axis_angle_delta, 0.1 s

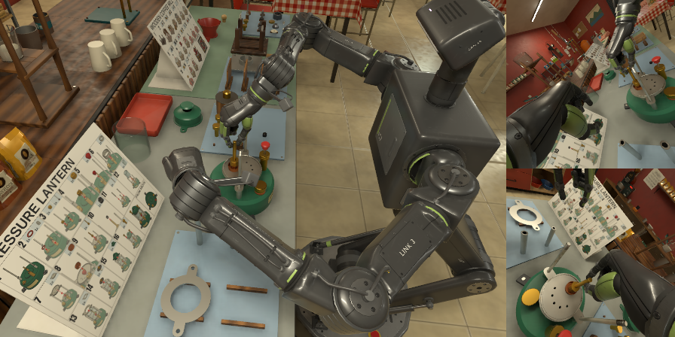R 493 1 195, 5 2 -100, 90 43 6, 0, tips 13 36 124, 16 58 125, 7 45 70, -10 41 62, -21 40 56. L 564 191 244, 14 -36 -92, -36 85 -38, 24, tips 15 -20 124, 15 -74 125, 7 -44 74, -10 -40 66, -21 -39 60. Base. Camera 408 705 808, 3 -71 -71, -99 -9 5

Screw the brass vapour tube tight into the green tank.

right position: -0.1 0.1 0.0; gripper: 0.6; thumb: 0.2 -0.4 0.0; index: 0.1 0.4 -0.1; middle: 0.0 0.0 -0.1; ring: 0.0 0.0 0.0; little: 0.0 0.0 0.0
left position: 0.0 0.1 0.0; gripper: 2.3; thumb: 0.0 0.0 0.0; index: 0.0 -0.1 0.0; middle: 0.0 0.0 0.0; ring: 0.0 0.0 0.0; little: 0.1 0.0 0.0
base: 0.0 0.0 0.0
